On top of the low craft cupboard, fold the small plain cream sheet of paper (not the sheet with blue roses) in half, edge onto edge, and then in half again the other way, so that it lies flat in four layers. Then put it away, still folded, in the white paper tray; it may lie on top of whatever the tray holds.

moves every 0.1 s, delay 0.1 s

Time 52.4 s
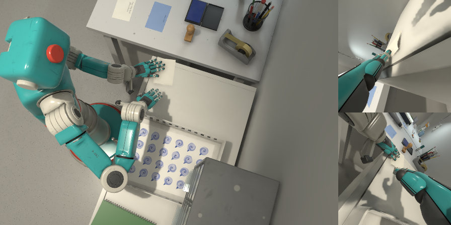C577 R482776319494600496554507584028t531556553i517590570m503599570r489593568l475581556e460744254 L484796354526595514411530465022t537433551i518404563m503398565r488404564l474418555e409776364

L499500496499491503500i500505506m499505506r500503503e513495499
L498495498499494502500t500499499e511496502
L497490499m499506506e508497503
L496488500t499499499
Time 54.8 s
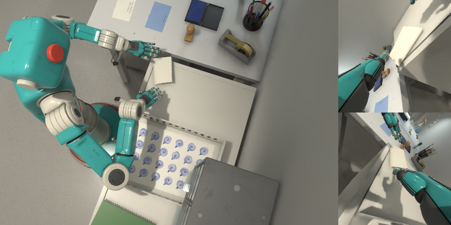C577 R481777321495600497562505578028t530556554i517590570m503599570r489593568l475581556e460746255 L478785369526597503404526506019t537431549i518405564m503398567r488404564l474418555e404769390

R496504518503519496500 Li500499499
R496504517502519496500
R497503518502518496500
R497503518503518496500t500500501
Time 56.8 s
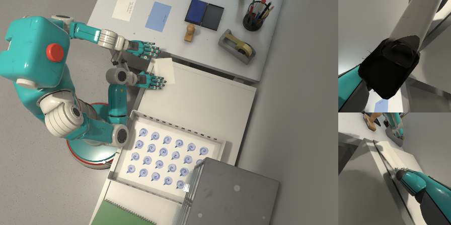C577 R483792345514599506599486506030t531556554i517591568m503600568r489593567l475581556e455771290 L478785369526596503404526506020t537431549i518404563m503398567r488404564l474418555e404769390

R501502495500484500500r501498501
R501502494500482501500r501497502
R501501494500482501500t501500499r502496502
R502501495500482501500r503495503
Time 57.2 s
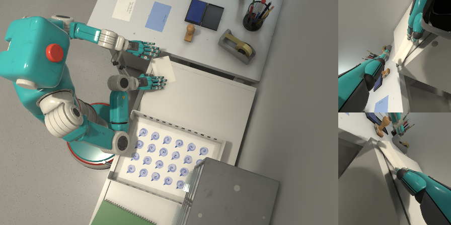C577 R483792343514599509595485526031t531556554i516592567m502601567r488593567l475581556e456770283 L478785369526597503404526506020t537431549i518404563m503398567r488404564l474418555e404769390

R502501495499482501500r503495504 L495502502500502499500
R502501495499482502500t501500499r503496505 L487507506499507498500
R503501495499482502500r503495506 L481510510499511497500
R504502496500482501500r503493507 L479512511499512497500
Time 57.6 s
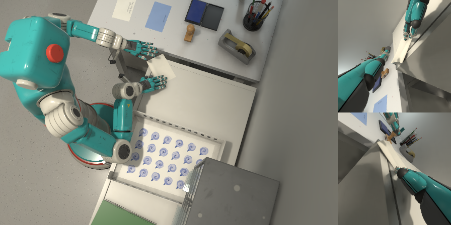C577 R485792341511599511586485549030t532556553i517592567m503600568r489592568l475581556e459765276 L475787371528596500405528512020t537431549i518404563m503398567r488404564l474418555e401768392

R505502496500482501500r503495506 L479512511499512497500
R505502496499482502500r503495505 L479512511499512498500
R505502497499482502500r502496504 L480512512499512498500
R506503497499482501500r502498501 L480512511499512497500
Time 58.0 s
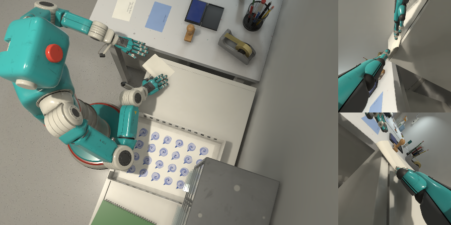C577 R487792340508599514571484568030t532556552i517591568m503600569r489592569l475581556e462760270 L466792375531595494409531528020t537431549i518404563m503398567r488404564l474418555e390762400

R507503498499482501500r501504495 L483512504499508497500
R507502498498482502500r500507491 L489513491
R507502498498482502500t499500501 L494515481500501500500
R508502498499482501500r499506491 L496515477
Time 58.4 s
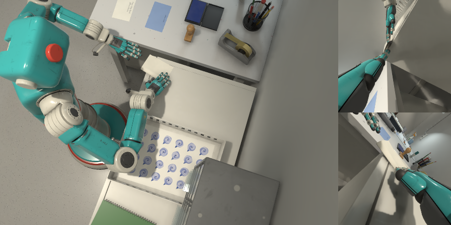C577 R490792339504599515552485584031t532556552i517592567m503601567r490595565l475581556e465754267 L461797374533594490413535536020t537431549i518404563m503398567r488404564l474418555e385758403

R506501498499486501500r499500499 L497512481
R503500499499493501500r499497503
Rr500496504
R498501500t501500499r500498502 L499499500
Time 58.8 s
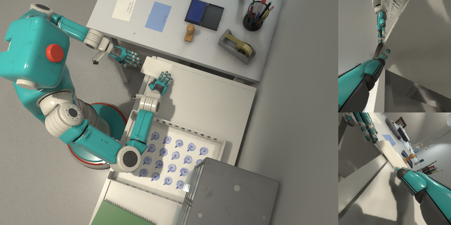C577 R493792339502599516538485591031t531556553i517592567m503601567r489594566l475581556e468750267 L460801368533594490413534536020t537431549i518404563m503398567r488404564l474418555e385763398

Rr500501498
Rr499505493 L501499499
Rt501500499r500506491 L512499494500499500500
Rr500506491 L522497491500498500500
Rr500500499 L518490492500498500500
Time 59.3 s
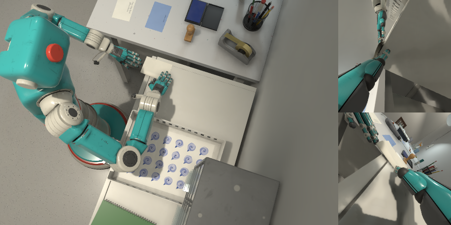C577 R493792339502599516538485591031t532556552i517592567m502601567r488596564l475581556e468750267 L462801368533594490413534536020t537431549i518404563m503398567r488404564l474418555e387765397

Rr500497504 L508483496
R498501500r500496505 L503479498
Rr500497503 L503479499
Rr500497502 L505479497
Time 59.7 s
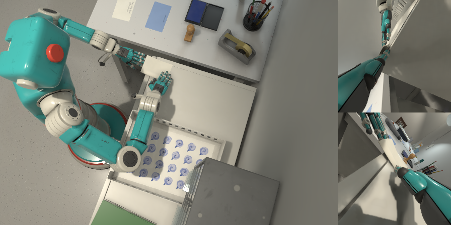C577 R493792339502599516538485591031t533556552i517592567m503601567r489595566l475581556e468750267 L468795366533594491412534534020t537431549i518404563m503398567r488404564l474418555e391766395

Rr500497502 L507479496
Rr500496503 L511480495
Rr501495504 L514482494
Rr501494505 L516485492
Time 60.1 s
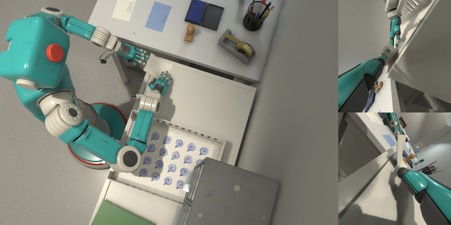C577 R493792339502599516538485591031t533556552i517592567m502601567r489593567l475581556e468750267 L471787364533594491412534534020t537431549i518404563m503399567r488404564l474418555e396766396

Rr501494506 L517488492
Rr501494506 L517492492
Rr501494506 L516496493
Rr501494506 L514500493500496500500
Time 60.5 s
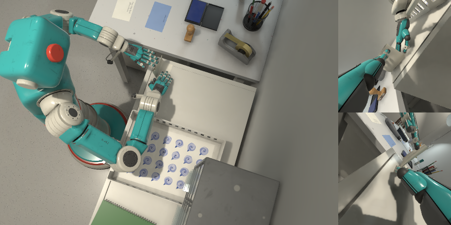C577 R493792339502599516538485591030t533556552i517592567m503600568r489592568l475581556e468750267 L478782361533594491412534534020t537431549i518404563m503399567r488404564l474418555e404766394

L511504493500492499500
Rr501494505 L505509494500489498500
Rr500498502 L498512496499488498500
Rt499500501r500502497 L494513497499488498500
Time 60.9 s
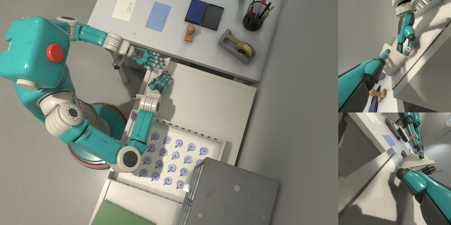C577 R493792339502599516538485591030t533556552i517592567m503600568r489592569l475581556e468750267 L483784359535594494410535526020t537431549i518404563m503398567r488404564l474418555e408769388

Rr499504494 L493513497500489498500m500501501
Rr499506491 L494512498500493497500
Rr500501497 L495510500m501502502
Rr500497503 L497506501
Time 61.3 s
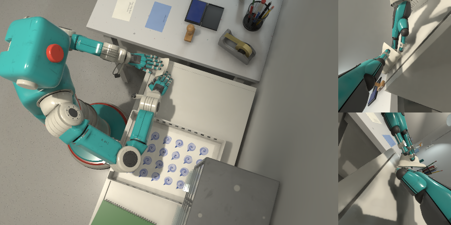C577 R493792338502599516538485591031t532556553i517592567m503601567r488596563l475581556e468750267 L481789358538592499408538512021t537431549i517404563m502398566r488404564l474418555e403774381

Rr501495506 Lm501502503
Rt500500499r500497505
Lm500503503
Rr500498502
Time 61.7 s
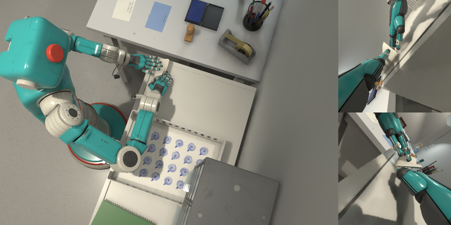C577 R493792339502599516538485591031t532556553i517592567m503601567r489593566l475581556e468750267 L481791358539592499409539512021t537431549i517404562m503398566r488404564l474418555e402774381

Rr501497503 L498500501500502500500
Rt501500500r501496504 L498499501500504501500m500502502
R498499500r501495505 L498499501500505502500
R498495500r501494506 L498499501
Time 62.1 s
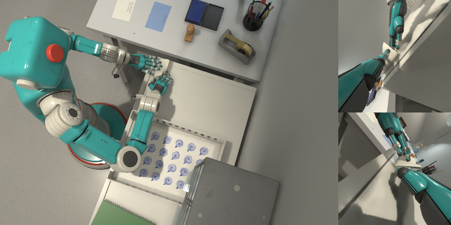C577 R493792339502599516538485591030t532556552i517592567m503601567r489593567l475581556e468750267 L481791358539592498409538514020t537431549i517404563m503399567r488404564l474418555e402774382

R504493500r501494505e506494502
R515495500
R518499499r500499499
R510504500t499500500r499504495
